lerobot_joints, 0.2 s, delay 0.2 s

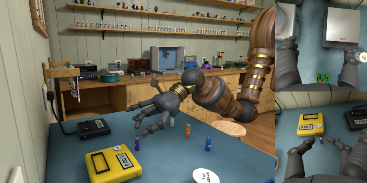R joints 18 -6 107 -5 -71 88, 698 -207 922, 81 0 -59, 0 -100 0, 31, tips 0 -26 144, 23 102 130, 0 23 146, -23 102 130. L joints 36 0 105 0 -108 90, 673 236 998, 54 0 -84, 0 -100 0, 126, tips 0 76 145, 23 -74 147, 0 -74 147, -23 -74 147. Torso joints 708. Camera 907 201 1156, -42 -87 -25, -90 43 0
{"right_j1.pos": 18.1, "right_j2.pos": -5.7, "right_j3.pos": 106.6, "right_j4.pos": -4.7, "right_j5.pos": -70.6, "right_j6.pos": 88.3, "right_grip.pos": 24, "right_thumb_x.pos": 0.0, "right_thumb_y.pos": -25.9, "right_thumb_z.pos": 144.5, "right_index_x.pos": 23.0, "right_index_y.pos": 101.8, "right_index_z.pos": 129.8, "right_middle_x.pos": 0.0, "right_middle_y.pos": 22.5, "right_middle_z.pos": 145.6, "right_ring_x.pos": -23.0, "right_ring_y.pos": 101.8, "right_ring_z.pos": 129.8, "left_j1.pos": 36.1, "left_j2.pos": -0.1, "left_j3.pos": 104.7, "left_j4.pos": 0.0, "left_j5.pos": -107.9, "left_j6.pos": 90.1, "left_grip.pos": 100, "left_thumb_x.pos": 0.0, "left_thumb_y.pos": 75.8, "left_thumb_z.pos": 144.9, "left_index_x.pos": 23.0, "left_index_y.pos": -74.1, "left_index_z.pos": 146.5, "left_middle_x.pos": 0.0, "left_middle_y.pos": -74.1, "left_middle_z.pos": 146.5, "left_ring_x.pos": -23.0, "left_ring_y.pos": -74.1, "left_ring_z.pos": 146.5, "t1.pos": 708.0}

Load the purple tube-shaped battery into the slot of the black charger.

{"right_j1.pos": 17.4, "right_j2.pos": -5.3, "right_j3.pos": 102.6, "right_j4.pos": -4.5, "right_j5.pos": -65.9, "right_j6.pos": 88.7, "right_grip.pos": 25, "right_thumb_x.pos": 0.0, "right_thumb_y.pos": -25.4, "right_thumb_z.pos": 145.0, "right_index_x.pos": 23.0, "right_index_y.pos": 102.5, "right_index_z.pos": 128.6, "right_middle_x.pos": 0.0, "right_middle_y.pos": 23.7, "right_middle_z.pos": 146.8, "right_ring_x.pos": -23.0, "right_ring_y.pos": 102.5, "right_ring_z.pos": 128.6, "left_j1.pos": 36.1, "left_j2.pos": -0.1, "left_j3.pos": 104.6, "left_j4.pos": 0.0, "left_j5.pos": -107.9, "left_j6.pos": 90.1, "left_grip.pos": 100, "left_thumb_x.pos": 0.0, "left_thumb_y.pos": 75.8, "left_thumb_z.pos": 144.9, "left_index_x.pos": 23.0, "left_index_y.pos": -74.1, "left_index_z.pos": 146.5, "left_middle_x.pos": 0.0, "left_middle_y.pos": -74.1, "left_middle_z.pos": 146.5, "left_ring_x.pos": -23.0, "left_ring_y.pos": -74.1, "left_ring_z.pos": 146.5, "t1.pos": 708.1}
